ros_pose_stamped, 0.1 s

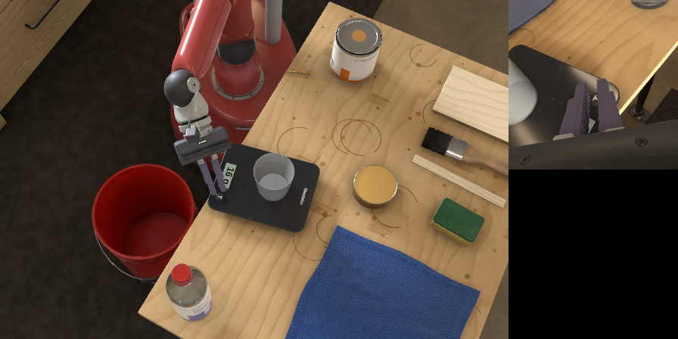R 604 -186 55, 82 8 -56, 9 -100 0, 11. Camera 1129 -250 1274, -40 11 -91, 29 96 -1
pose: {position: {x: 0.6037, y: -0.1863, z: 0.0551}, orientation: {x: -0.883, y: -0.042, z: -0.467, w: 0.021}}
gripper: {position: 0.0108}

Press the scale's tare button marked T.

pose: {position: {x: 0.6069, y: -0.1860, z: 0.0457}, orientation: {x: -0.884, y: -0.042, z: -0.466, w: 0.022}}
gripper: {position: 0.0004}
